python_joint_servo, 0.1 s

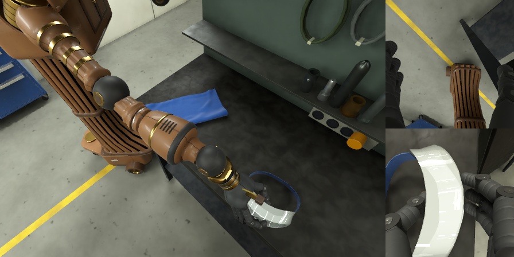R joints 53 37 27 -157 42 -84, 738 -727 50, 60 -35 -72, -60 -80 -10, 42, tips 0 -31 145, 23 22 147, 0 28 146, -23 26 147. L joints 53 0 62 0 -115 90, 700 235 112, 0 0 -100, 0 -100 0, 126, tips 0 76 145, 23 -74 147, 0 -74 147, -23 -74 147. Torso joints 835. Camera 591 -869 696, -7 56 -83, 100 2 -7
right.servo_j([0.926, 0.645, 0.467, -2.736, 0.731, -1.472])
right.gripper.move(0.042)
right.move_thumb(0.000, -0.031, 0.145)
right.move_index(0.023, 0.022, 0.147)
right.move_middle(0.000, 0.028, 0.146)
right.move_ring(-0.023, 0.026, 0.147)
left.servo_j([0.934, -0.003, 1.074, -0.002, -2.008, 1.571])
left.gripper.move(0.126)
left.move_thumb(0.000, 0.076, 0.145)
left.move_index(0.023, -0.074, 0.147)
left.move_middle(0.000, -0.074, 0.147)
left.move_ring(-0.023, -0.074, 0.147)
torso.move(0.835)

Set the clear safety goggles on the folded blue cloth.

right.servo_j([0.925, 0.644, 0.468, -2.735, 0.731, -1.472])
right.gripper.move(0.037)
right.move_thumb(0.000, -0.026, 0.144)
right.move_index(0.023, 0.020, 0.146)
right.move_middle(0.000, 0.027, 0.146)
right.move_ring(-0.023, 0.022, 0.146)
left.servo_j([0.933, -0.002, 1.076, -0.002, -2.009, 1.571])
